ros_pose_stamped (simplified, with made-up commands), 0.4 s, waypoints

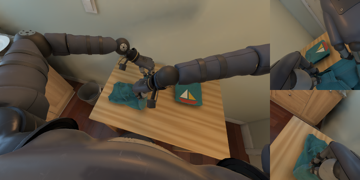R 338 32 954, -3 -13 -99, 22 97 -13, 0, tips 12 41 125, 22 51 126, 1 52 126, -13 47 122, -28 49 109. L 483 20 955, 1 -19 -98, -6 98 -19, 0, tips 17 -39 125, 22 -54 127, 5 -49 126, -12 -47 122, -27 -49 110. Camera 115 15 1430, 48 11 -87, 22 -98 0
right_pose: {position: {x: 0.3381, y: 0.0325, z: 0.9537}, orientation: {x: -0.114, y: -0.991, z: 0.067, w: 0.007}}
right_gripper: {position: 0.0000}
right_thumb: {thumb_x: 0.0121, thumb_y: 0.0415, thumb_z: 0.1247}
right_index: {index_x: 0.0222, index_y: 0.0511, index_z: 0.1259}
right_middle: {middle_x: 0.0009, middle_y: 0.0525, middle_z: 0.1258}
right_ring: {ring_x: -0.0126, ring_y: 0.0471, ring_z: 0.1218}
right_little: {little_x: -0.0279, little_y: 0.0486, little_z: 0.1095}
left_pose: {position: {x: 0.4830, y: 0.0203, z: 0.9547}, orientation: {x: -0.029, y: 0.995, z: -0.095, w: 0.003}}
left_gripper: {position: 0.0000}
left_thumb: {thumb_x: 0.0165, thumb_y: -0.0394, thumb_z: 0.1247}
left_index: {index_x: 0.0221, index_y: -0.0537, index_z: 0.1267}
left_middle: {middle_x: 0.0047, middle_y: -0.0491, middle_z: 0.1260}
left_ring: {ring_x: -0.0124, ring_y: -0.0469, ring_z: 0.1219}
left_little: {little_x: -0.0271, little_y: -0.0487, little_z: 0.1096}

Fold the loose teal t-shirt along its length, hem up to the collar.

right_pose: {position: {x: 0.3444, y: 0.0954, z: 0.9537}, orientation: {x: -0.111, y: -0.991, z: 0.068, w: 0.008}}
right_thumb: {thumb_x: 0.0208, thumb_y: 0.0846, thumb_z: 0.0993}
right_index: {index_x: 0.0178, index_y: 0.0255, index_z: 0.1133}
right_middle: {middle_x: 0.0045, middle_y: 0.0400, middle_z: 0.1193}
right_ring: {ring_x: -0.0125, ring_y: 0.0472, ring_z: 0.1215}
right_little: {little_x: -0.0279, little_y: 0.0491, little_z: 0.1094}
left_pose: {position: {x: 0.4893, y: 0.0833, z: 0.9547}, orientation: {x: 0.013, y: 0.991, z: -0.135, w: -0.002}}
left_thumb: {thumb_x: 0.0214, thumb_y: -0.0813, thumb_z: 0.1004}
left_index: {index_x: 0.0182, index_y: -0.0257, index_z: 0.1135}
left_middle: {middle_x: 0.0050, middle_y: -0.0351, middle_z: 0.1180}
left_ring: {ring_x: -0.0124, ring_y: -0.0474, ring_z: 0.1219}
left_little: {little_x: -0.0270, little_y: -0.0487, little_z: 0.1096}
